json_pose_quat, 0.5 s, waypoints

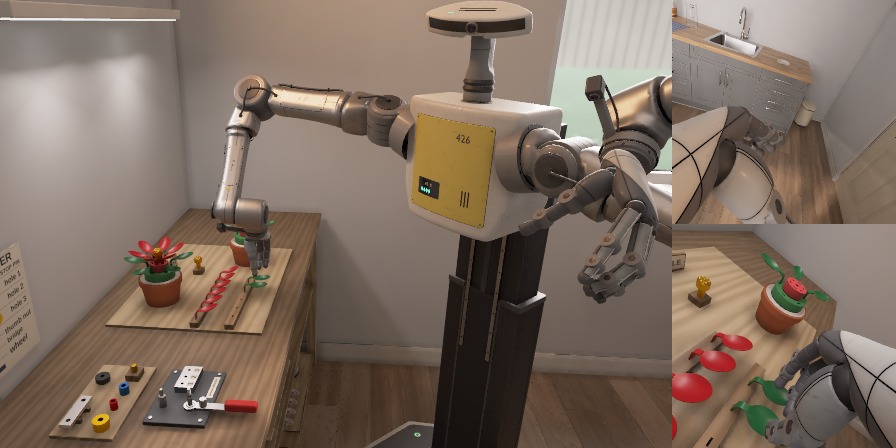R 345 -499 108, 2 2 -100, -61 -79 -2, 22, tips 14 25 135, 25 79 136, 6 48 125, -11 70 132. L 457 451 548, 68 -37 -63, -37 -92 13, 104, tips 9 10 133, 25 -112 135, 6 -113 135, -11 -113 131. Base. Camera 986 729 785, -56 -74 -37, -80 60 2
{"right": {"position": [0.345, -0.499, 0.108], "rotation": [0.011, -0.946, 0.323, -0.005], "gripper": 0.022, "thumb": [0.014, 0.025, 0.135], "index": [0.025, 0.079, 0.136], "middle": [0.006, 0.048, 0.125], "ring": [-0.011, 0.070, 0.132]}, "left": {"position": [0.457, 0.451, 0.548], "rotation": [0.140, 0.892, -0.146, 0.405], "gripper": 0.104, "thumb": [0.009, 0.010, 0.133], "index": [0.025, -0.112, 0.135], "middle": [0.006, -0.113, 0.135], "ring": [-0.011, -0.113, 0.131]}, "base": [0.000, 0.000, 0.000]}

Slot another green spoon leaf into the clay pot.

{"right": {"position": [0.345, -0.495, 0.057], "rotation": [0.009, -0.963, 0.268, -0.007], "thumb": [0.014, 0.024, 0.135]}, "left": {"position": [0.457, 0.451, 0.547]}}
